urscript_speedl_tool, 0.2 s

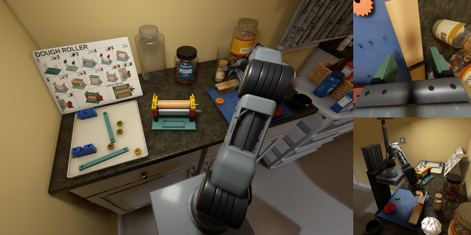R 310 499 661, -13 92 36, -32 -39 86, 66. Base. Camera 602, 0 78 63, 100 0 0

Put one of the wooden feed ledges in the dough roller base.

speedl(in_tool([-0.001, 0.000, 0.005, 0.00, 0.00, 0.00]), a=5)
rq_move(75)
set_base([0.000, 0.000, 0.00])
